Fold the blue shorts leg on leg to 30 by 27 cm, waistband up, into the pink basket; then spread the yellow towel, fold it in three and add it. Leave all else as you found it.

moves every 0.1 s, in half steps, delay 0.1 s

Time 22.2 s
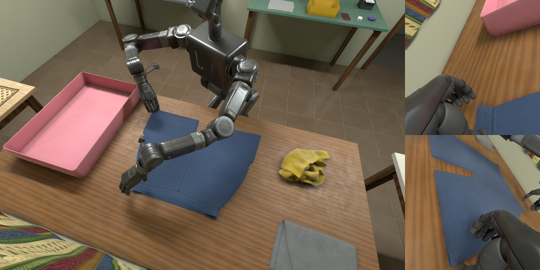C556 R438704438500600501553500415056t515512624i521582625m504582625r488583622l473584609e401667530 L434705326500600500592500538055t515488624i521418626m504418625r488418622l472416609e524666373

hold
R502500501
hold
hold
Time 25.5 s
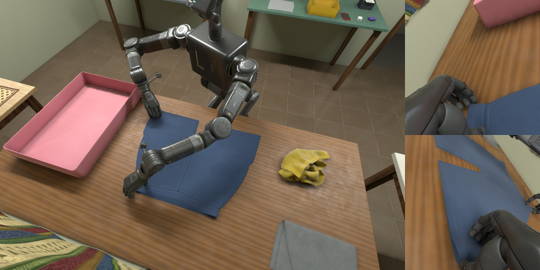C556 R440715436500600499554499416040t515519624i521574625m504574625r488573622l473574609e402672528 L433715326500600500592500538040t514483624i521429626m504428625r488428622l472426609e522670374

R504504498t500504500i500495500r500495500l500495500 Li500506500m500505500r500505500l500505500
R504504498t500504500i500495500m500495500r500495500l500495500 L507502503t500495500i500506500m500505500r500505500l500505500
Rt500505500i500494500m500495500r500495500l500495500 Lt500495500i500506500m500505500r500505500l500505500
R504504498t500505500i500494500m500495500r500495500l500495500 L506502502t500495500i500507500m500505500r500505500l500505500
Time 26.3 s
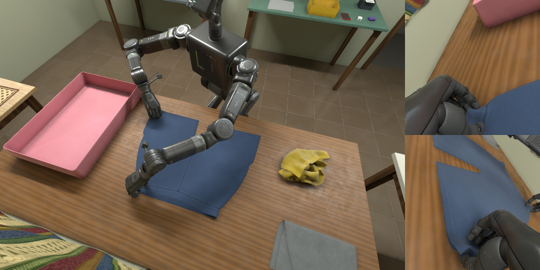C556 R441715434500600499554499416021t515529625i521565626m504565626r488560622l472562609e402673526 L435715327500600500592500538019t514476625i521443626m504440626r488440622l472438609e525671373

R503504500t500505500i500492499m500494500r500494500l500495500 L506502502t500492500i500508499m500506500r500505500l500505500
R503504500t500505500i500495499m500494500r500494500l500495500 L506504502t500492499i500508498m500506499r500505500l500505500
Rt500505500i500497499m500494500r500494500l500495500 Lt500491499m500506499r500505500l501505500
Rt500506499m500494499r500494500l501495500 Lt500495499m500506499r500506500l501506500
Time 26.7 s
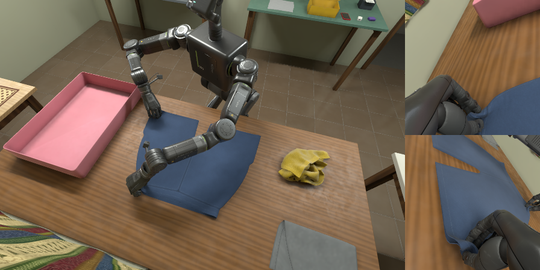C556 R442715433500600499554499416010t515534625i521559626m504559626r488553622l472555609e402673525 L436714327500600500592500538007t515471625i521452625m504447625r488446622l472445609e527671372

R500504503t500506500m500494500r500494499l501495500 Lm500505500r500506500l500506500
Rt500506500m500499500r500496499l500496500 Lt501487497i499505498m500502499l500504500
Rt500505500 Lt503470489i498514494m500505496
Rt500508499m500500499 Lt506456478i497521488m501509493
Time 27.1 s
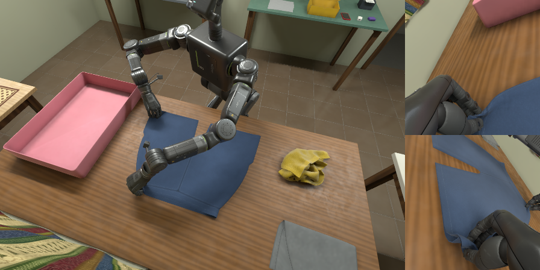C556 R442714433500600499554499416004t515538625i521559626m504556626r487547622l472550609e402673525 L436714327500600500592500538002t515469625i521453625m504451625r488452622l472451609e527671372

Rt500508499 Lt506454474i497524486m501511493
Rt500506499i500498499r500504500l500502500 Lm501510495
Rt502519492i500489497m501493498r500503500l501504500
Rt504535481i499480492m501489495
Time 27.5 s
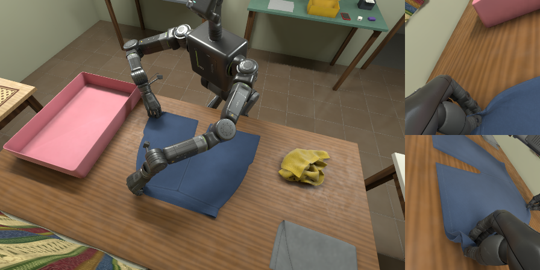C556 R442715433500600499554500416003t515541626i521560626m504557626r487549622l472550609e402673525 L436715327500600500592500538000t515465624i521451625m505452624r488452622l472451609e527671372

Rt507544471i498474488m501485493l500502500
Lm501510495
Lt507457475
hold
R502500504 L503500500m501510494
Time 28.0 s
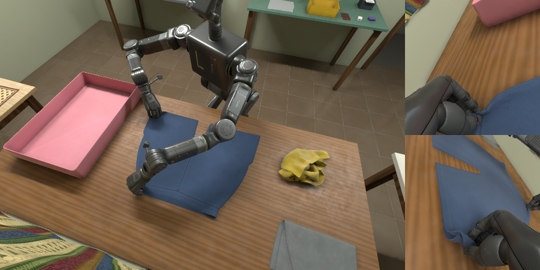C556 R442715433500600499554499416000t516542625i523558626m504557626r487551622l472553609e402673525 L436715327500600500592500538000t515464624i521451625m504453624r488453622l472451609e527671372

R506494502 L504496498t507456475
R511484499t506544472 L507490498
R515474497 L508486496
R519466495l500499500 L510482498
R522464495 L510478498
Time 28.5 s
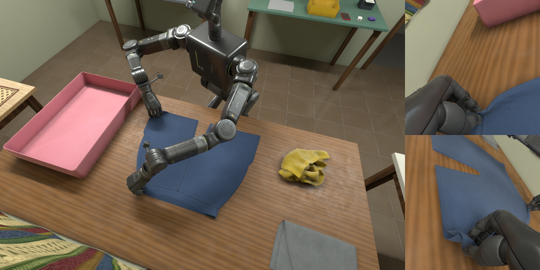C556 R443712432500600500554500416000t516542625i523558626m504557626r487552622l472553609e401672523 L437713327500600500592500538000t515463624i521450625m504453624r488453622l472451609e528670372

R523462493 L510478498
R523462493 L510478498
R527460491 L511478496
R530460491 L514476496
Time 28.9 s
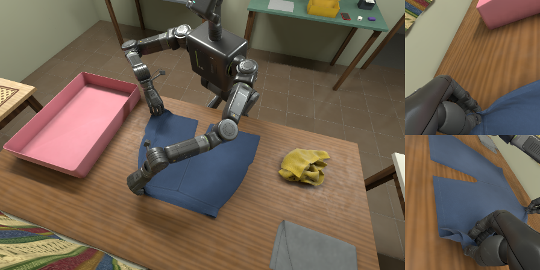C556 R448705431500600500554500416000t516542625i523558626m504557626r487552622l472552609e401669519 L438710326500600500592500538000t515463624i521450625m504453624r488453622l472451609e529669371

R532458489502500501500e498476465 L514476496
R533458488 L514476496500500503500
R534460489502500504500 L515476494502500504500
R536462488502500504500 L518478494502500504500
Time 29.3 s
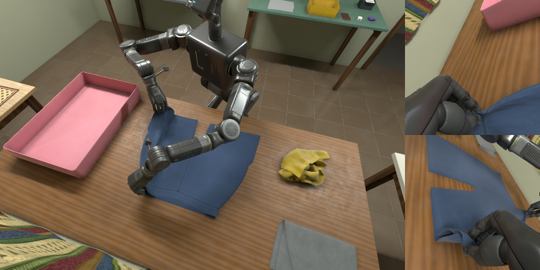C556 R454697428499600501554501416000t516542625i523558626m504557626r487552622l472552609e401665511 L441705325499600500592501538000t515463624i521450625m504453624r488453622l472451609e532668369

R536460488501500506500 L517476495502500504500
R537460486 L517476495501500506500
R537462486500500503500 L518478494
R536466488502500504500 L519482495500500503500
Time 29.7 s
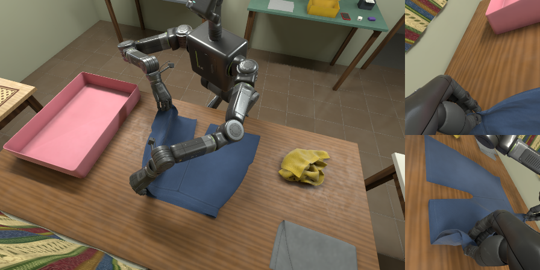C556 R461690426496600501554503416000t516542625i523558626m504557626r487552622l472552609e402660502 L444701323496600501592503539000t515463624i521450625m504453624r488453622l472451609e536668368

R536468488 L518482494500500503500
R534470489502500504500 L518482494502500504500
R532472489500500503500 L515484494
R529476490500500503500 L515486494500500503500
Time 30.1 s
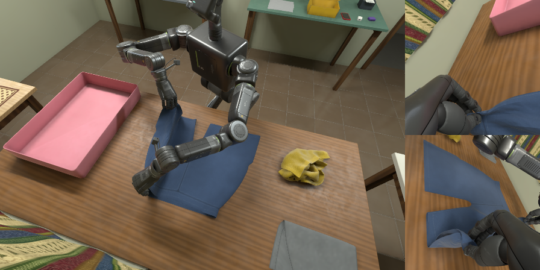C556 R467684423494600503554506416000t516542625i523558626m504557626r487552622l472552609e404656494 L447698322494600502592505539000t515463624i521450625m504453624r488453622l472451609e539667367

R526478490 L512486497500500503500
R525480492500500503500 L511488499
R519484495 L508490499502500501500
L506494499
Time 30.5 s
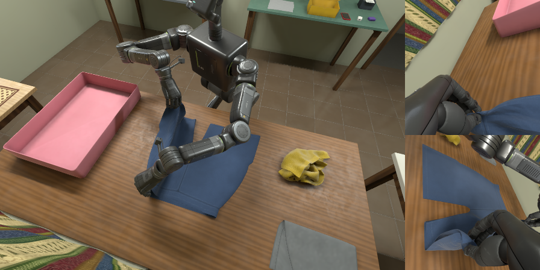C556 R472680421492600503554507416000t516542625i523558626m504557626r487552622l472552609e406653488 L449696321492600503592506539000t515463624i521450625m504453624r488453622l472451609e541667367

hold
R500498503
hold
hold
hold
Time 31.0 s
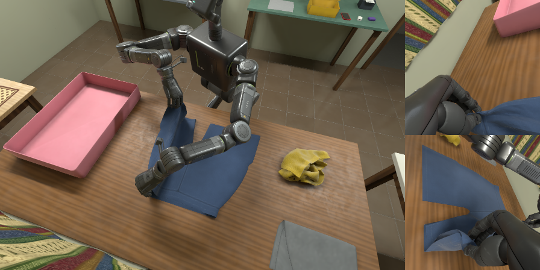C556 R473679420492600503554507416000t516542625i523558626m504557626r487552622l472552609e407652488 L450696321492600503592506539000t515463624i521450625m504453624r488453622l472451609e541667367

hold
R499498504
L499496504
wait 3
B499501500
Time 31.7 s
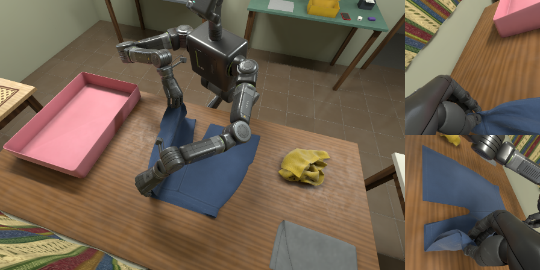C556 R473679421492600503554507416000t516542625i523558626m504557626r487552622l472552609e407653488 L449696321492600503592506539000t515463624i521450625m504453624r488453622l472451609e541667367

B495507498
B489517495
B483528492
B477536490
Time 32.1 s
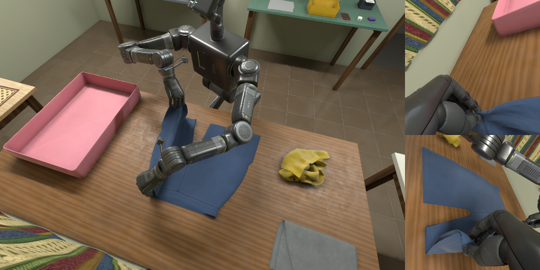C556 R478680420492600503553506415000t516542625i523558626m504557626r487552622l472552609e414652488 L454696321493600503593506537000t515463624i521450625m504453624r488453622l472451609e547667365

B472544488
B469550486
B466555484
B465556484
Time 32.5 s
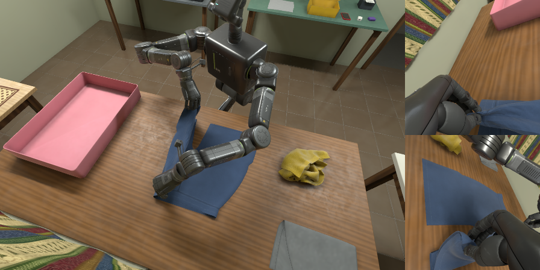C556 R500679417492600503549507413000t516542625i523558626m504557626r487552622l472552609e437652487 L471696318492600503594506534000t515463624i521450625m504453624r488453622l472451609e565667359

B465556484
B466555484
B468552485
B471547487
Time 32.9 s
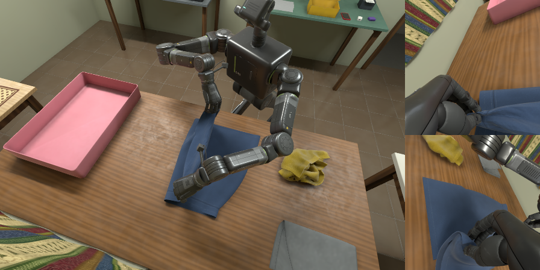C556 R523679411492600504545507411000t516542625i523558626m504557626r487552622l472552609e464653485 L490696314492600504595506529000t515463624i521450625m504453624r488453622l472451609e585667351

B475540489
B480531491
B486521494
B493511497
